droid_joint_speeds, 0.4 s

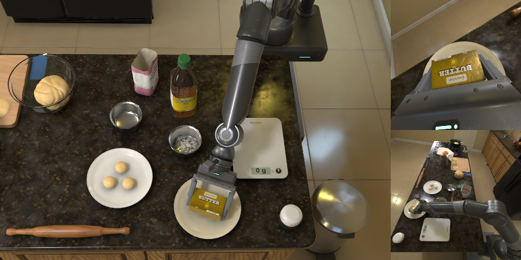R joints 28 44 11 80 93 -5 81, 852 -304 957, 77 -29 -57, -35 -94 0, 99. Camera 1320 -388 2213, -50 4 -86, 2 100 3

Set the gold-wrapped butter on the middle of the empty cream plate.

[0.10, 0.06, 0.16, 0.00, -0.50, -0.08, 0.40, 0.12]
